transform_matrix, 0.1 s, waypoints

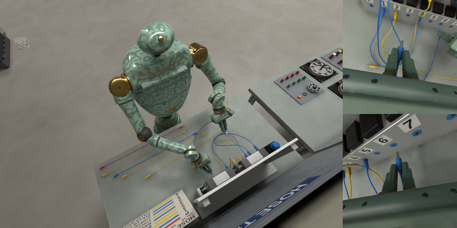R 581 29 60, 61 35 -71, 1 -90 -44, 11. L 432 214 216, 62 0 -79, 0 -100 0, 12. Base. Camera 673 -214 1132, -47 18 -86, 46 88 -6
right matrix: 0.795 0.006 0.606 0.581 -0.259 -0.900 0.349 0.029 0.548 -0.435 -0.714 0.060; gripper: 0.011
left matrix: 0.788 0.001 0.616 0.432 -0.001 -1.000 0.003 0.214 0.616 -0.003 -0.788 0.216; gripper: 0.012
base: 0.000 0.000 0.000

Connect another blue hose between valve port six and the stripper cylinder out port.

right matrix: 0.784 -0.001 0.621 0.593 -0.267 -0.903 0.336 0.032 0.561 -0.429 -0.708 0.062; gripper: 0.000
left matrix: 0.788 0.007 0.615 0.432 0.004 -1.000 0.006 0.213 0.615 -0.002 -0.788 0.216; gripper: 0.000
